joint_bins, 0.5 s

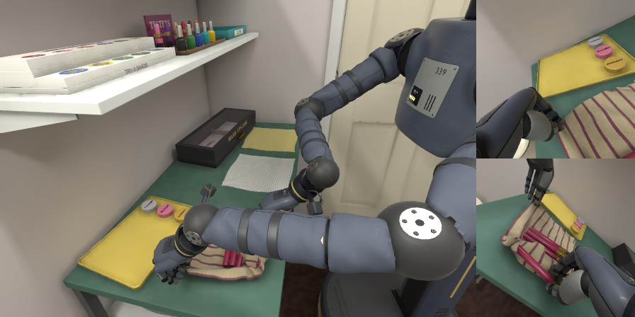R joints 60 -3 -94 84 20 -92 99, 489 116 497, 5 -1 -100, 99 -15 5, 8, tips 17 34 124, 21 59 127, 4 56 126, -12 53 122, -28 52 109. L joints 62 32 -70 55 70 -46 18, 707 235 507, -9 -20 -98, -99 9 7, 0, tips 17 -40 125, 17 -51 125, 4 -48 126, -13 -47 122, -28 -49 109. Torso joints 729. Base. Camera 524 623 1021, 8 -86 -50, -100 -6 -6

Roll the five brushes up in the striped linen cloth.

126 130 127 131 126 126 130 0 128 128 128 128 128 128 128 128 128 128 128 128 128 128 128 129 119 130 111 133 130 116 0 128 128 128 128 128 128 128 128 128 128 128 128 128 128 128 128 128 128 128
